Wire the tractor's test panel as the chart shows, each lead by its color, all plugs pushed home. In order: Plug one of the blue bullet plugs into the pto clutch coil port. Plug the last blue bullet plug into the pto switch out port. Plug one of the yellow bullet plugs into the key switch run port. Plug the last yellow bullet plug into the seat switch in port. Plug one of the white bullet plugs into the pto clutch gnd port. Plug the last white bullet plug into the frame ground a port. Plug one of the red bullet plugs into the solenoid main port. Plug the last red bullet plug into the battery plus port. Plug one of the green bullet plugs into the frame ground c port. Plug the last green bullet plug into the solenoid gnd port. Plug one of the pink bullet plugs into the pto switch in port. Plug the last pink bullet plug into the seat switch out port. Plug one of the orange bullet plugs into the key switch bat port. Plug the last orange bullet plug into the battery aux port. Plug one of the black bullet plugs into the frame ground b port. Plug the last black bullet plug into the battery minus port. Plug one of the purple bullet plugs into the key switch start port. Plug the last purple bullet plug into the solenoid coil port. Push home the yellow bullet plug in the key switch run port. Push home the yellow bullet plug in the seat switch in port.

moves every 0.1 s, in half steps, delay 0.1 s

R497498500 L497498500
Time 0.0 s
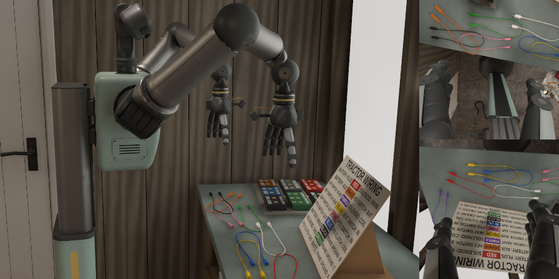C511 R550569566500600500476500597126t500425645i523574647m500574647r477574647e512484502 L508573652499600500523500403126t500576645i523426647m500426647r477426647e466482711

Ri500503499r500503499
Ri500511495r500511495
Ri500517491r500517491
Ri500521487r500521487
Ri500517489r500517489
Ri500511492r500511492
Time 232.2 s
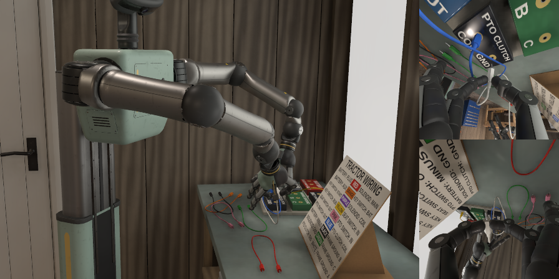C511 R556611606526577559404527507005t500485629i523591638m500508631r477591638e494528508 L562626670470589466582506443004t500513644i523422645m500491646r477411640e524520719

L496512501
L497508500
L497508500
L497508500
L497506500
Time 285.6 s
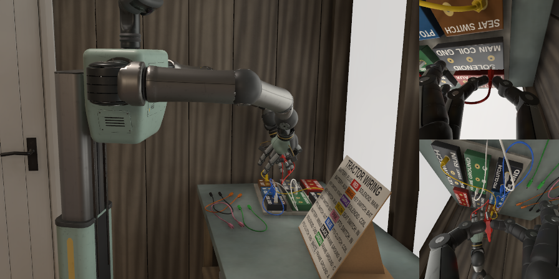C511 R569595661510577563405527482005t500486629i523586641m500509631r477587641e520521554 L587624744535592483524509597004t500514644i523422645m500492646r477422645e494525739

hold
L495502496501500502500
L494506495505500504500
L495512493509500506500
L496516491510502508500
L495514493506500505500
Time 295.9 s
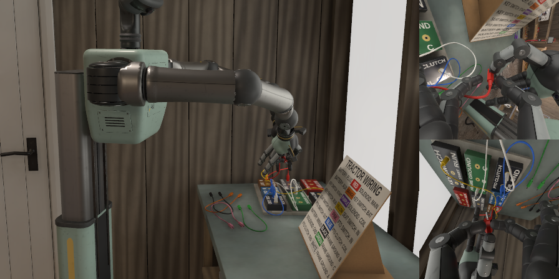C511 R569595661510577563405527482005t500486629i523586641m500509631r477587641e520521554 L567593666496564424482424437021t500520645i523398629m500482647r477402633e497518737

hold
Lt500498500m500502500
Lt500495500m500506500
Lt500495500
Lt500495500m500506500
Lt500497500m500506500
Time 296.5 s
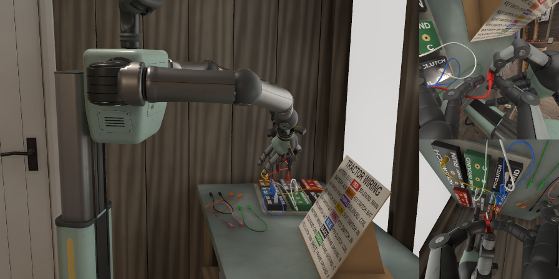C511 R569595661510577563405527482005t500486629i523586641m500509631r477587641e520521554 L567593666496564424482424437011t500516645i523398629m500487647r477402633e497518737

Lt500500499m500506500
Lt500499499m500502499
Lt500487495i500502502m500517492r500497497
Lt500477489i500505504m500531481r500499500
Lt500470483i500506505m500540471r500503502
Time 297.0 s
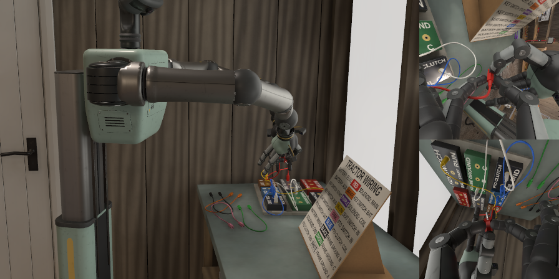C511 R569595661510577563405527482005t500486629i523586641m500509631r477587641e520521554 L567593666496564424482424437006t500514645i523399630m500491646r477403634e497518737

Lt500471484i500506505m500539472r500505504
Li500506505r500506505
Li500507505r500507505
Li500507504r500505503
Li500507504r500504502
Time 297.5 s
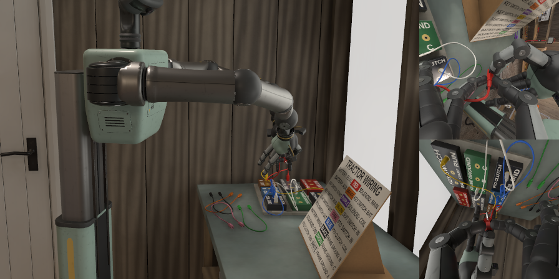C511 R569595661510577563405527482005t500486629i523586641m500509631r477587641e520521554 L567593666496564424482424437004t500513644i523408638m500491646r477409639e497518737

Li500507504r500504503
Li500507504r500506503
Rt500502498i500501500m500497499 Li500507504r500505503
Rt500501500i500501500m500499500 Li500507503r500501501
Rt500499500i500499500m500501500 Lr500503501
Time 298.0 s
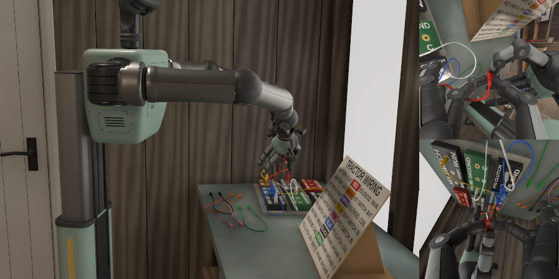C511 R569595661510577563405527482006t500486629i523588641m500509631r477587641e520521554 L567593666496564424482424437004t500513644i523419644m500491646r477415642e497518737

Ri500499500 Lr500501500
Rt500499500m500501500 Lt500473485r500500499
Rt500498500m500502500 Lr500502501
Rt500496500m500504500 Lr500504502
Rt500493500i500506496m500508500r500506496
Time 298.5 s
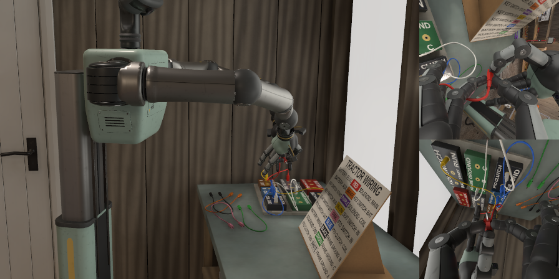C511 R569595661510577563405527482010t500484629i523586641m500512631r477587641e520521554 L567593666496564424482424437004t500513644i523422645m500491646r477418643e497518737

Ri500510493m500508499r500511493
Rt500497500i500511492r500512491 Lr500503501
Ri500509494r500509493
Ri500506496m500501500r500506495
R497496492i500504496
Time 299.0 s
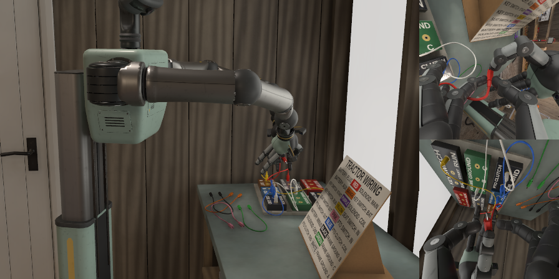C511 R569595661510577563405527482022t500479629i523599632m500519630r477599632e520521554 L567593666496564424482424437004t500513644i523422645m500491646r477422645e497518737

R500490468r500502498
R503482437i500502498
R500480402496502498500i500502498e500470422
R493482378491504497500e495464406 L499498498503498500500
R486484371485506496500e488464406 L506496515505490507500
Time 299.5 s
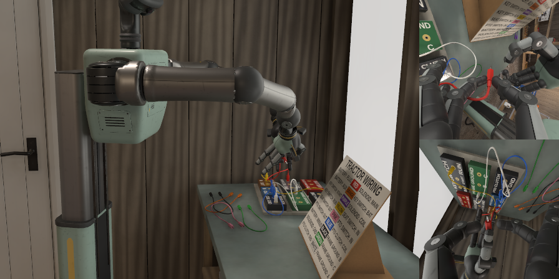C511 R569591642513579561406528483023t500479629i523599633m500519631r477602629e520515536 L567593666497565424483425437004t500513644i523422645m500491646r477422645e497518737

R481490374481508494500e483462419 L515496536507480517500
R477496380475508493500i500503498 L524498552509468528500
R478496381473510492500 L532498560511458534500
R478496381473512492500i500504496 L532496560514452537500
R477498380473512492500i500503497 L529496555515448539500
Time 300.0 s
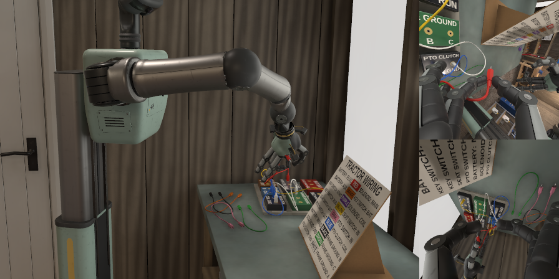C511 R564590608523588541406532485023t500479629i523600631m500519631r477602629e513504515 L575593680502571430523432431004t500513644i523422645m500491646r477422645e498517736

R477496380473510492500e474460459 L527496549514446537500
R477496380470510492500 L526496548512446535500
R477496382472510491500 L523498547511444534500
R477498382474510491500 L523500547511440534500
R478498377477510494500e465480454 L522502546510438532500
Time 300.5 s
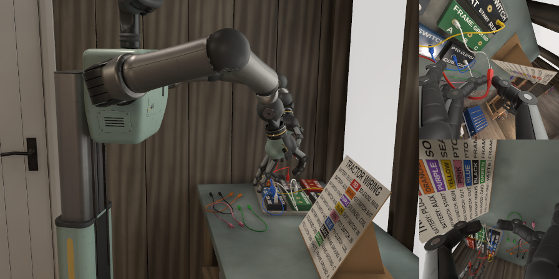C511 R559590576534593515408536486023t500479629i523602629m500519631r477602629e505496502 L583594694510581442575456452004t500513644i523422645m500491646r477422645e500516735

R479498378479510495500e462482453 L523502543509438530500
R484498407485506496500e469488463 L523502540507438527500
R487498439491504497500 L521504541506436525500
R491498470 L521506544504434524500
L521506544503434522500
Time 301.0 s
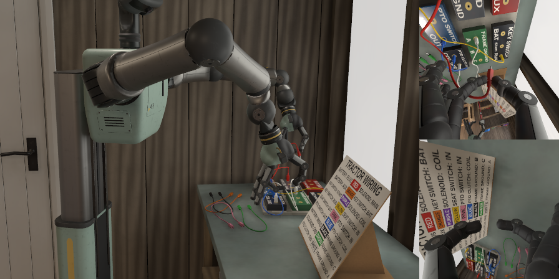C511 R555590554538593503408538487023t500479629i523602629m500519631r477602629e497493492 L589595705518587455598479498004t500513644i523422645m500491646r477422645e502517734

L523506543504434519500
L521506541503434518500
L523504540501432516500e515496490
L521504541500432514500
R498498497 L523504543498432511500
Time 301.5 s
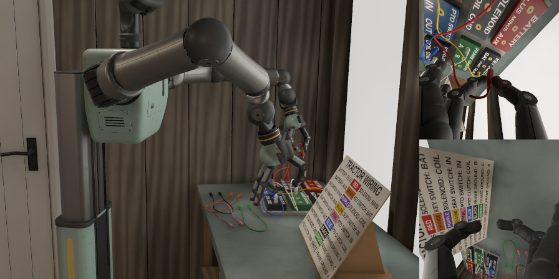C511 R555590554538593502408538487023t500479629i523602629m500519631r477602629e497493493 L596597718526592471582495557004t500513644i523422645m500491646r477422645e504517732

L521508544497432509500
L523508547497430507500
L526506548496432505500
L524508549495434503500
L526514548496434501500
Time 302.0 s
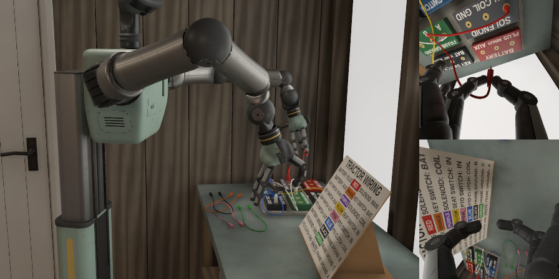C511 R555590554538593502408538487023t500479629i523602629m500519631r477602629e497493493 L604600731533594486532503595004t500512644i523422645m500491646r477422645e508520729

L526526548496434498500
L521542544495440496500
L516566533494450495500
L507584517495462496500
L502578506499480498500
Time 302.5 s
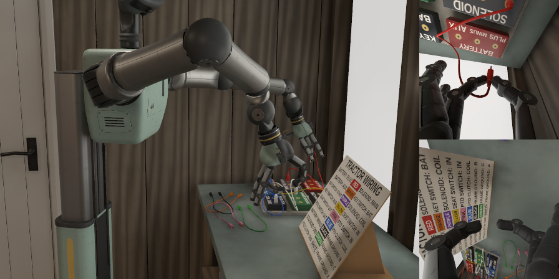C511 R555590554538593502408538487023t500479629i523602629m500519631r477602629e497493492 L610613743537593501478508597004t500512644i523422645m500491646r477422645e513529724

L497558500
L496528498500500497500
hold
hold
hold
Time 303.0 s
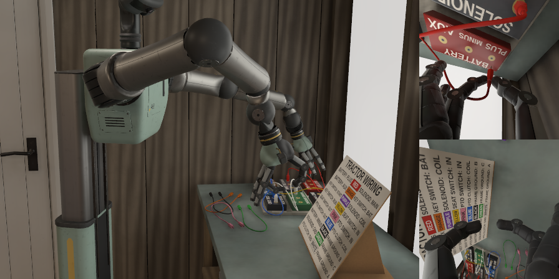C511 R555590554538593502408538487023t500479629i523602629m500519631r477602629e497493492 L611624744538592502473509596004t500512644i523422645m500491646r477422645e514533722

hold
hold
L497496495
R499500498
hold
